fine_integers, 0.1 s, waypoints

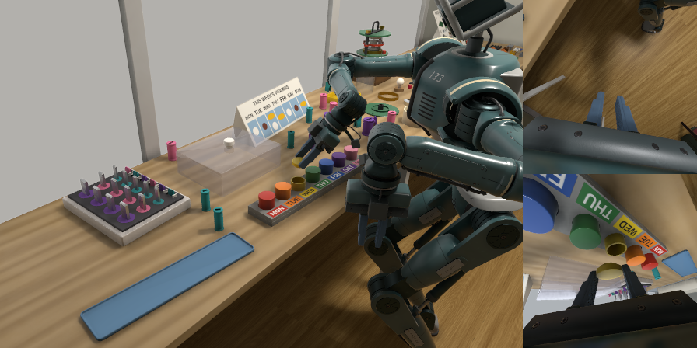R 456 120 106, 60 14 -79, -24 97 -1, 44. L 299 521 152, 1 0 -100, -100 2 -1, 21. Base. Camera 413 1218 685, 13 -86 -50, -99 -15 0
45616,11977,10640,-3076,24573,893,4391,29869,52061,15237,-21975,22372,-72,2117,0,0,0

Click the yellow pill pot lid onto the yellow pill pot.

45834,13957,9939,-3396,24447,1120,3383,29906,52032,15261,-22134,22351,-2,2117,-4,2,0
